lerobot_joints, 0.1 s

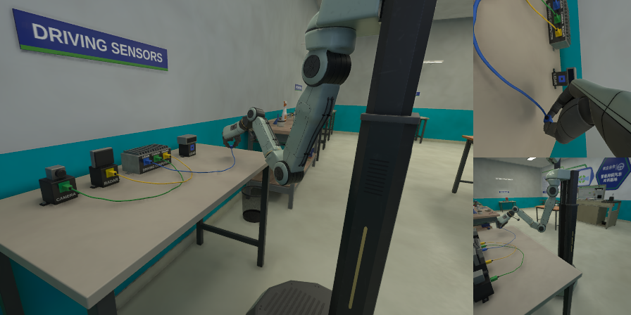R joints 26 13 121 16 -82 -71, 622 -217 76, 39 -54 -74, 81 59 0, 2, tips 20 41 148, 22 70 150, 8 54 76, -13 51 67. Torso joints 547. Base. Camera -163 783 351, 58 -77 -26, -80 -60 3
{"j1.pos": 26.0, "j2.pos": 12.9, "j3.pos": 120.6, "j4.pos": 16.3, "j5.pos": -82.2, "j6.pos": -71.0, "grip.pos": 2, "thumb_x.pos": 19.5, "thumb_y.pos": 40.8, "thumb_z.pos": 147.9, "index_x.pos": 22.1, "index_y.pos": 70.2, "index_z.pos": 150.3, "middle_x.pos": 7.8, "middle_y.pos": 53.9, "middle_z.pos": 75.9, "ring_x.pos": -13.3, "ring_y.pos": 51.3, "ring_z.pos": 67.2, "t1.pos": 546.9, "forward.pos": 0.0, "left.pos": 0.0, "turn_left.pos": 0.0}

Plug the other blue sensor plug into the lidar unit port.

{"j1.pos": 26.7, "j2.pos": 15.1, "j3.pos": 117.6, "j4.pos": 23.8, "j5.pos": -83.9, "j6.pos": -77.9, "grip.pos": 0, "thumb_x.pos": 23.5, "thumb_y.pos": 64.3, "thumb_z.pos": 139.0, "index_x.pos": 25.8, "index_y.pos": 46.2, "index_z.pos": 140.3, "middle_x.pos": 7.8, "middle_y.pos": 53.6, "middle_z.pos": 76.4, "ring_x.pos": -13.3, "ring_y.pos": 51.1, "ring_z.pos": 67.0, "t1.pos": 546.9, "forward.pos": 0.1, "left.pos": 0.0, "turn_left.pos": 0.0}
